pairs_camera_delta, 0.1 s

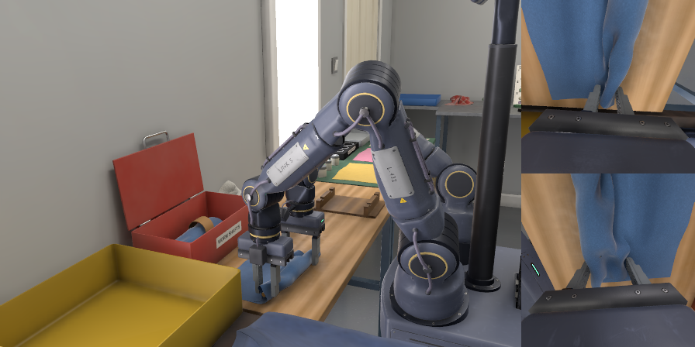R 102 210 1216, 4 96 28, -89 -10 45, 66. L 14 250 1055, 4 96 28, 89 9 -45, 28. Camera 560, -4 -96 -28

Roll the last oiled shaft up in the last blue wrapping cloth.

R: position x=+2 y=+0 z=-1 grip=-7 | L: position x=+0 y=+0 z=+0
